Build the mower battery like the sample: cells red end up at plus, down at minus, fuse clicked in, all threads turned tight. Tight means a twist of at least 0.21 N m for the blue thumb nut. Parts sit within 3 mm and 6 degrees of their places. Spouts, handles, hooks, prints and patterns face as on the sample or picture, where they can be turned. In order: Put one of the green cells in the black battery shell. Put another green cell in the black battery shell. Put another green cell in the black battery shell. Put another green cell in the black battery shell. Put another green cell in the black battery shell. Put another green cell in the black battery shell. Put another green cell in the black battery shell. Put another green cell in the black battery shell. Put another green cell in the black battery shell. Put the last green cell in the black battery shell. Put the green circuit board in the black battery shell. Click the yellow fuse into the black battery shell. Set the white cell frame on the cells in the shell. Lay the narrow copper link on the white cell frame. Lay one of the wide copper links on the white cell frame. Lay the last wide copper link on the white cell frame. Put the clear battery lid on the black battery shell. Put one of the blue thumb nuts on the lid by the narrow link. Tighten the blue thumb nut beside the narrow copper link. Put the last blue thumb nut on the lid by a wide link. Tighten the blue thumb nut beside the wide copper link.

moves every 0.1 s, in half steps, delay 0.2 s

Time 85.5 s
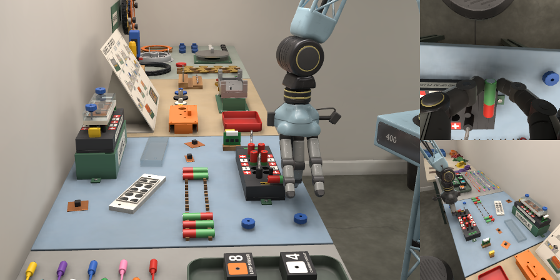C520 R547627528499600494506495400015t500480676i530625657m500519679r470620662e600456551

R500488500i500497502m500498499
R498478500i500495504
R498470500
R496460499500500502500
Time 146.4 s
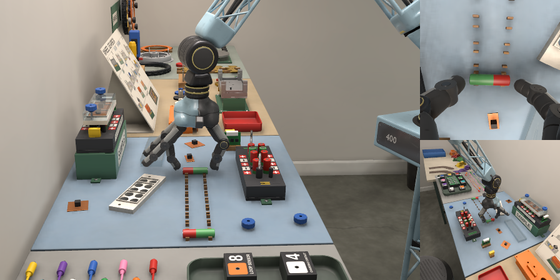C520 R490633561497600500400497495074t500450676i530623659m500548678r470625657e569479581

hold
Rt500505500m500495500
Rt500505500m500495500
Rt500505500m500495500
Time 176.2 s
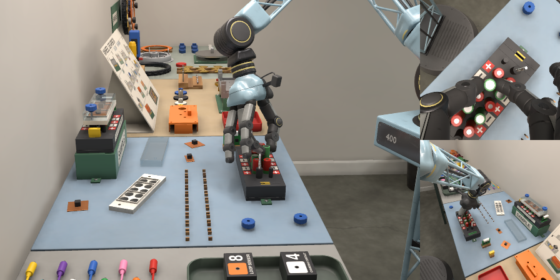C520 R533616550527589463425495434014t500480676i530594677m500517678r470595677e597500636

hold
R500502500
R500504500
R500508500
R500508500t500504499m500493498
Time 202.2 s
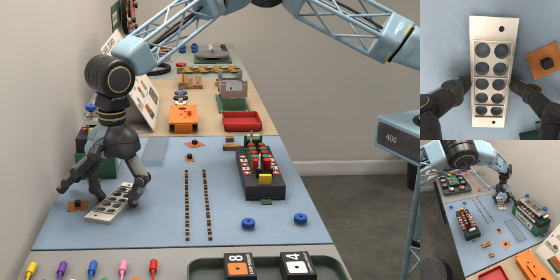C520 R446635519499600500405499532056t500460676i530622659m500539678r470622659e534519578

R502496502500498500500i500492506r500492506
R505486503i500492506r500492505e506494507
R519466510500496500500i500492505r500492505e518476516
R539448518500494500500i500492505r500492505e535454527
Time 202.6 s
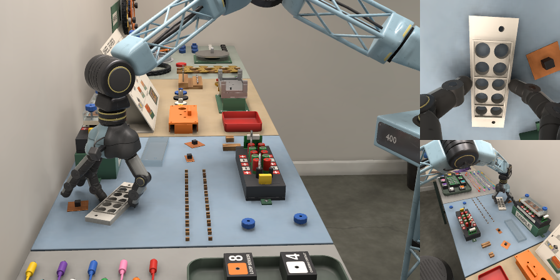C520 R446634519499600500405500531054t500461676i530613666m500538678r470613666e534519579

R566436530500492500500i500492505r500492505e555432541
R589436539500488500500i500492505r500492504e571422549
R605444548500486500500r500492504e582420555
R614452550500486498500i500497501r500493504e588424554
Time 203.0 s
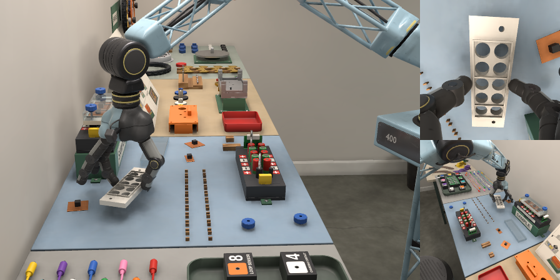C520 R456624523499600500404499527054t500461676i530604672m500538678r470603672e541510584

R618460551500486498500e592428553
R619462553500486498500i500499500r500497502e595432548
R621466552500486498500i500497501r500498501e600436543
R621470552501486496500i500496502e603440538
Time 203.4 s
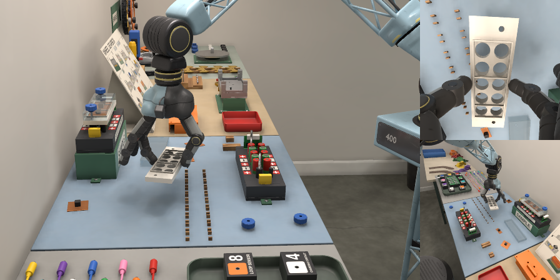C520 R478615533498600500401498517054t500461676i530599674m500538678r470596676e559494594

R616474551501486496500e602446532
R612476550500486498500e603450528
R605480546500488498500e600456524
R598484543500488498500e593464520
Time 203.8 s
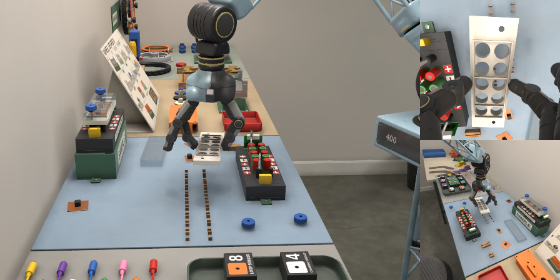C520 R502610543498600500400498507054t500461676i530596676m500538678r470595676e579481601

R591488541499490496500e588470515
R587494539499490496500e581474512
R573502532500492498500e566482511
R546506520e539492509
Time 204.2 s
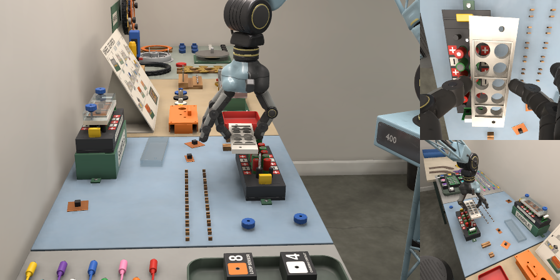C520 R521607552499600500400499499054t500461676i530595676m500538678r470595676e599473605

R523508511500498498500
hold
hold
hold
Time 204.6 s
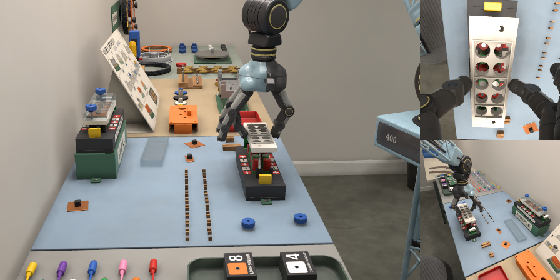C520 R530608556499600500400499496054t500461676i530595676m500538678r470595676e609470607

hold
R500500500
R500504500
R502506498
R502508498502500502500
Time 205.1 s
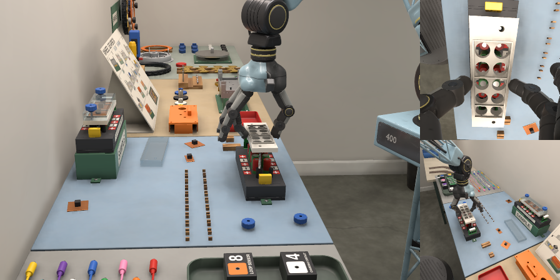C520 R530608556499600500400499496054t500461676i530595676m500538678r470595676e609471607

R500510500
R500514500
R500520500
R500524500
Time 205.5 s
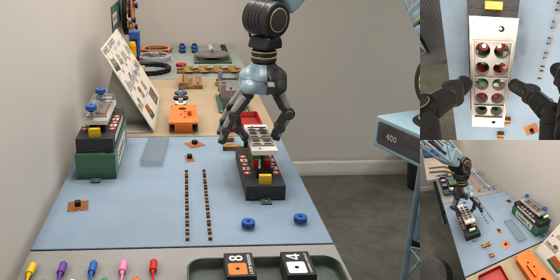C520 R530610556499600501400499496054t500461676i530595676m500538678r470595676e608470606

R500526500
R502526500
R502526500
R500522500e484512510
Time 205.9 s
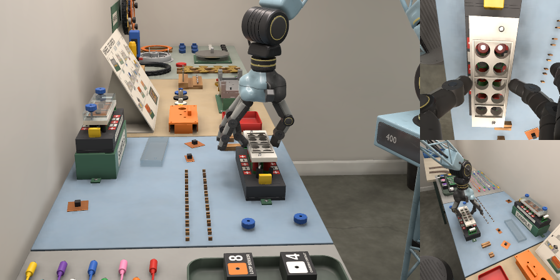C520 R530614556499600501400499496054t500461676i530595676m500538678r470595676e604472606

R498514500e488512511
R500506502e495506505
hold
R500500500
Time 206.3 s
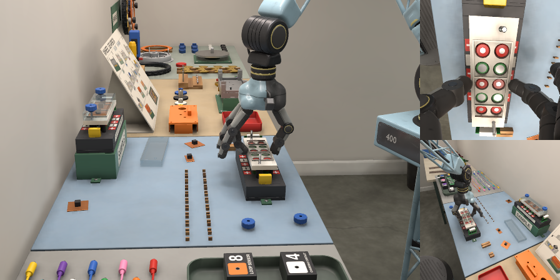C520 R530619556499600501400499496054t500461676i530595676m500538678r470595676e601474608

hold
hold
Rt500505499m500492499
Rt500499500m500499500
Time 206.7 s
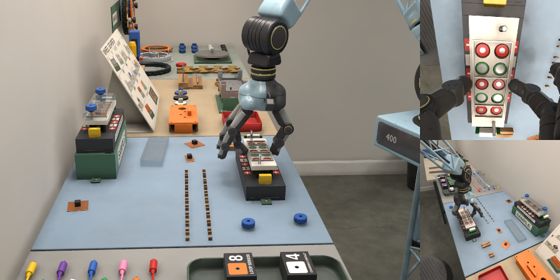C520 R530619556499600501400499496054t500461676i530595676m500538678r470595676e600474608

Rm500501500
Rt500499500
Rm500501500
Rt500499500m500501500
Rt500495500i500502499m500505500r500502499
Rt500494500i500515492r500515492
Ri500520488m500503500r500520489
Rt500498500i500520487r500519488
R502488500i500515489m500499500r500515489
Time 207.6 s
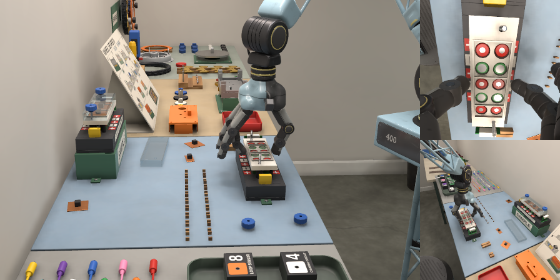C520 R530619556499600501400499496064t500456676i530599675m500543678r470598675e600474608

R502468500i500511491r500511491
R497458503500494500500i500507494r500508493
R485464507500482500500r500505496
R468472522500464498500i500502498
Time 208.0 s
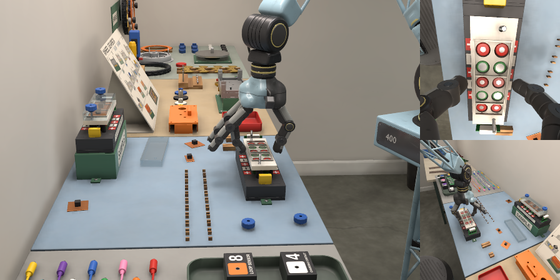C520 R530617556499600501400499496067t500454676i530620661m500544678r470620661e603473607

R449470536500446498500e495546567
R431470549500430500500t500504500m500496500e484566582
R420480555500422500500t500507500m500493500e472578584
R413494559500418500500t500510500m500490500e460584577
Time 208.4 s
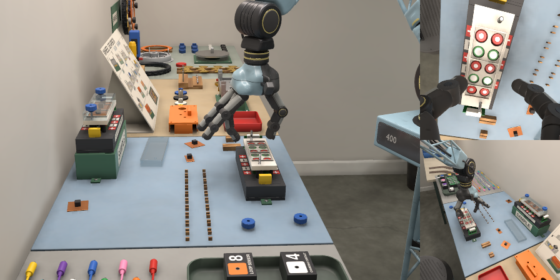C520 R524610560499600500404499473066t500454676i530624657m500544678r470625657e605476613

R413504559500418500500t500512500m500489500e454586566
R417514558502420500500t500512500m500488500e451586556
R420526555502422502500t500512500m500488500e450586549
R422538553502420502500t500512500m500488500e450588542
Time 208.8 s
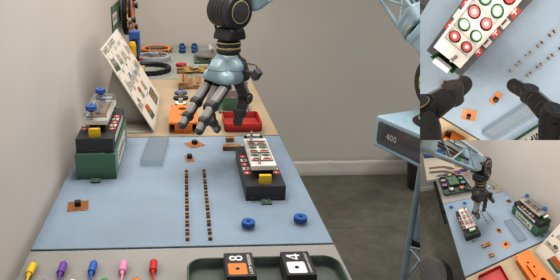C520 R508607571499600499432499426049t500462676i530624657m500535678r470625657e598493630

R427552550502418502500t500503499i500500501m500495498e451590538
R438564543502422502500t500501500i500501500m500499500e454588531
R454570531502432502500t500502500m500498500e461578525
R468566520500446502500t500501500i500499501m500499500
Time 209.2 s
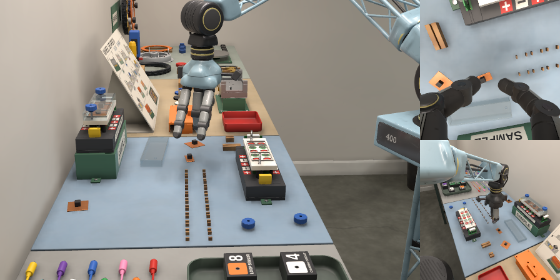C520 R493614582500600499482499402024t500475676i530625657m500522678r470625657e588511639

R484548510500466502500t500505499i500497502m500493498r500498502
R495530505502484502500t500502500i500500499m500498500r500500499
R500510500t500501500i500501499m500499500
Rt500504499i500502498m500495499r500499501
